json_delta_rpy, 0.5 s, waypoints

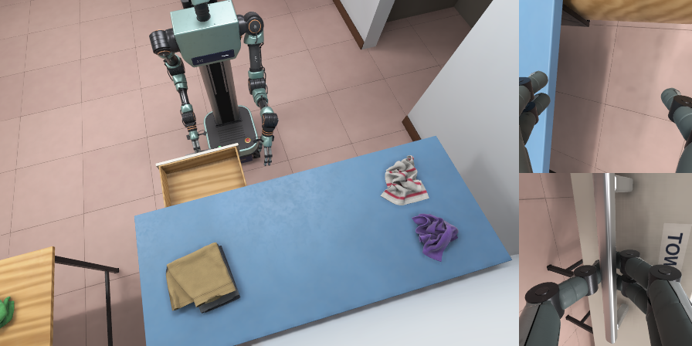R 424 -232 700, 86 2 -50, 50 1 86, 0, tips 0 -4 143, 12 3 145, -12 3 145. L 628 142 861, 38 -26 -89, -93 -11 -36, 109, tips 0 64 146, 12 -62 147, -12 -63 147. Base. Camera 1352 -11 2301, -40 7 -91, 24 97 -4

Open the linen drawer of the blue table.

{"right": {"position": {"x": -23.6, "y": -0.3, "z": 0.1}, "rotation": {"roll": 0.0, "pitch": -0.1, "yaw": 0.0}, "thumb": {"thumb_x": 0.0, "thumb_y": 21.3, "thumb_z": -14.1}, "index": {"index_x": 0.0, "index_y": -17.9, "index_z": -9.9}, "middle": {"middle_x": 0.0, "middle_y": -16.1, "middle_z": -8.6}}, "left": {"position": {"x": -1.0, "y": 0.1, "z": 1.1}, "rotation": {"roll": -0.2, "pitch": -0.1, "yaw": 0.0}, "thumb": {"thumb_x": 0.0, "thumb_y": 0.2, "thumb_z": -0.1}, "index": {"index_x": 0.0, "index_y": -0.4, "index_z": -0.1}, "middle": {"middle_x": 0.0, "middle_y": -0.4, "middle_z": -0.1}}, "base": {"forward": -0.1, "left": 0.0, "turn_left": 0.0}}
